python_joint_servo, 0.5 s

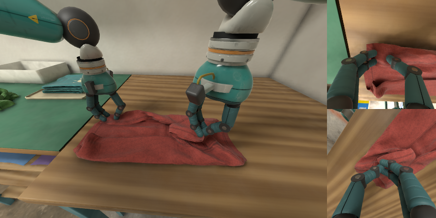R joints 80 43 -76 111 79 -85 34, 379 -68 71, 0 0 -100, 63 78 0, 0, tips 0 -2 145, 12 4 146, -12 4 147. L joints 72 57 -76 97 -100 76 -32, 462 215 23, 0 1 -100, 4 -100 -1, 20, tips 0 19 146, 12 -18 147, -12 -18 147. Torso joints 483. Base. Head 6 36. Camera 195 9 255, 81 8 -58, 10 -100 0
right.servo_j([1.400, 0.747, -1.325, 1.938, 1.380, -1.475, 0.586])
right.gripper.move(0.000)
right.move_thumb(0.000, -0.002, 0.145)
right.move_index(0.012, 0.004, 0.146)
right.move_middle(-0.012, 0.004, 0.147)
left.servo_j([1.262, 0.987, -1.323, 1.685, -1.745, 1.326, -0.552])
left.gripper.move(0.020)
left.move_thumb(0.000, 0.019, 0.146)
left.move_index(0.012, -0.018, 0.147)
left.move_middle(-0.012, -0.018, 0.147)
torso.move(0.483)
base.move(0.000, 0.000, 0.000)
head.move(0.099, 0.621)

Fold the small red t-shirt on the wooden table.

right.servo_j([1.367, 0.779, -1.346, 1.995, 1.343, -1.455, 0.560])
right.move_thumb(0.000, 0.025, 0.127)
right.move_index(0.012, -0.016, 0.135)
right.move_middle(-0.012, -0.018, 0.134)
left.servo_j([1.261, 0.988, -1.324, 1.684, -1.745, 1.324, -0.554])
left.gripper.move(0.021)
left.move_thumb(0.000, 0.018, 0.146)
left.move_index(0.012, -0.019, 0.147)
left.move_middle(-0.012, -0.019, 0.147)
